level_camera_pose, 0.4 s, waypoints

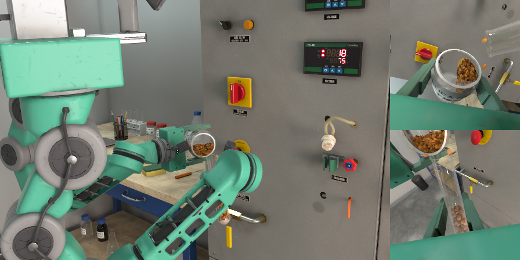R 39 416 1002, -16 49 86, 98 0 18, 31. L 21 322 1108, 82 3 57, 1 100 -7, 79. Base. Camera 649, -1 25 97, 100 4 0
R510604501484549586598500518031 L505580527582503557501600493079 B500500500

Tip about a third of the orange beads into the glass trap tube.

R528603498480524595598500520000 L505582531582516555507593463073
